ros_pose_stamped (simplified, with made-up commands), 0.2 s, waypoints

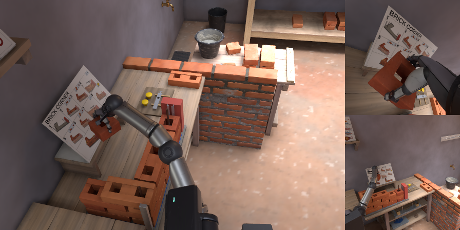R 485 -592 375, 8 9 -99, 73 -68 0, 81, tips 13 -11 102, 18 99 97, 3 99 99, -10 100 96. Base. Camera 68 273 1344, 8 -69 -72, -100 -5 -7
pose: {position: {x: 0.4855, y: -0.5923, z: 0.3750}, orientation: {x: -0.915, y: -0.398, z: -0.055, w: 0.024}}
gripper: {position: 0.0806}
thumb: {thumb_x: 0.0130, thumb_y: -0.0108, thumb_z: 0.1019}
index: {index_x: 0.0177, index_y: 0.0993, index_z: 0.0967}
middle: {middle_x: 0.0030, middle_y: 0.0987, middle_z: 0.0992}
ring: {ring_x: -0.0105, ring_y: 0.0996, ring_z: 0.0964}
base: {forward: 0.0000, left: 0.0000, turn_left: 0.000}

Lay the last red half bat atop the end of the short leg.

pose: {position: {x: 0.4923, y: -0.5625, z: 0.3818}, orientation: {x: -0.940, y: -0.334, z: -0.056, w: 0.021}}
thumb: {thumb_x: 0.0124, thumb_y: 0.0163, thumb_z: 0.1049}
index: {index_x: 0.0177, index_y: 0.0882, index_z: 0.1007}
middle: {middle_x: 0.0033, middle_y: 0.0868, middle_z: 0.1013}
ring: {ring_x: -0.0101, ring_y: 0.0950, ring_z: 0.0979}
base: {forward: 0.0003, left: -0.0002, turn_left: 0.000}
